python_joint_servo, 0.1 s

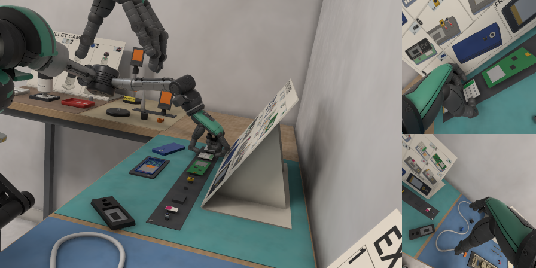R joints 117 55 -66 112 -98 100 -127, 480 -189 307, 0 0 -100, 100 0 0, 96, tips 15 -12 123, 21 106 124, 4 106 125, -13 107 122, -28 104 102. L joints 56 57 -44 98 52 -67 27, 601 294 7, 0 0 -100, -100 8 0, 29, tips 16 -17 107, 16 -78 108, 6 -43 74, -10 -40 66, -22 -39 60. Torso joints 207. Base. Camera 666 -713 359, -9 96 -27, 98 13 14
right.servo_j([2.038, 0.964, -1.160, 1.947, -1.711, 1.753, -2.212])
right.gripper.move(0.096)
right.move_thumb(0.015, -0.012, 0.123)
right.move_index(0.021, 0.106, 0.124)
right.move_middle(0.004, 0.106, 0.125)
right.move_ring(-0.013, 0.107, 0.122)
right.move_little(-0.028, 0.104, 0.102)
left.servo_j([0.982, 0.991, -0.765, 1.708, 0.913, -1.161, 0.472])
left.gripper.move(0.029)
left.move_thumb(0.016, -0.017, 0.107)
left.move_index(0.016, -0.078, 0.108)
left.move_middle(0.006, -0.043, 0.074)
left.move_ring(-0.010, -0.040, 0.066)
left.move_little(-0.022, -0.039, 0.060)
torso.move(0.207)
base.move(0.000, 0.000, 0.000)

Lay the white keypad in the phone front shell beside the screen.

left.servo_j([0.980, 0.992, -0.765, 1.711, 0.912, -1.160, 0.474])
left.gripper.move(0.025)
left.move_thumb(0.016, -0.020, 0.107)
left.move_index(0.016, -0.075, 0.108)
left.move_middle(0.006, -0.043, 0.073)
left.move_ring(-0.010, -0.040, 0.065)
left.move_little(-0.021, -0.039, 0.060)
